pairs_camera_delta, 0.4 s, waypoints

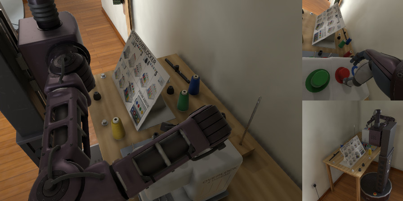R 123 94 569, 1 68 74, 33 -70 64, 47, tips 13 9 104, 20 69 105, 5 68 105, -8 34 53, -18 33 47. Base. Camera 769, -2 -70 -72

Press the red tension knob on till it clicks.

position x=+6 y=-13 z=+21 rotation rx=+2.5 ry=+0.7 rz=-0.7 grip=-1 thumb thumb_x=+0 thumb_y=+0 thumb_z=+0 index index_x=+0 index_y=+0 index_z=+0 middle middle_x=+0 middle_y=+0 middle_z=+0 ring ring_x=+0 ring_y=+0 ring_z=+2 little little_x=+1 little_y=+0 little_z=+2 | base forward=+0 left=+0 turn_left=+0.0
